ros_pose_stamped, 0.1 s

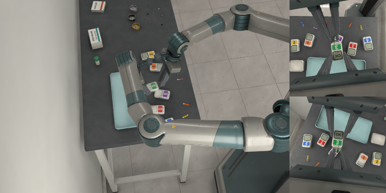R 642 188 101, 16 26 -95, 86 -51 0, 20. L 676 259 93, -15 -26 -96, -86 50 0, 44. Camera 39 890 1428, 39 -37 -84, -75 -66 -5
right_pose: {position: {x: 0.6424, y: 0.1884, z: 0.1005}, orientation: {x: -0.858, y: -0.490, z: -0.135, w: 0.077}}
right_gripper: {position: 0.0199}
left_pose: {position: {x: 0.6762, y: 0.2593, z: 0.0928}, orientation: {x: 0.493, y: -0.857, z: 0.074, w: 0.130}}
left_gripper: {position: 0.0440}

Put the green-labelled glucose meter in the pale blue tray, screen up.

right_pose: {position: {x: 0.6310, y: 0.1700, z: 0.1083}, orientation: {x: -0.858, y: -0.490, z: -0.135, w: 0.077}}
left_pose: {position: {x: 0.6770, y: 0.2617, z: 0.0924}, orientation: {x: 0.493, y: -0.857, z: 0.074, w: 0.130}}
left_gripper: {position: 0.0341}
